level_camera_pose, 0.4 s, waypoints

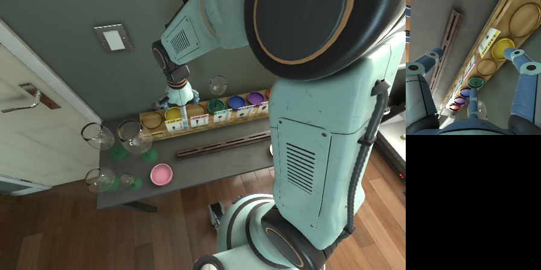R -78 517 376, 0 100 0, -23 0 97, 119, tips 0 -68 147, 58 34 147, -58 34 147. Base. Head -14 62. Camera 717, 0 88 47, 100 0 0
R481629344500600500477500597119t500500500i500500500m500500500 B500500500 E500500

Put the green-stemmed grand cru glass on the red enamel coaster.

R455610327499600500476500597120t500500499 E501500
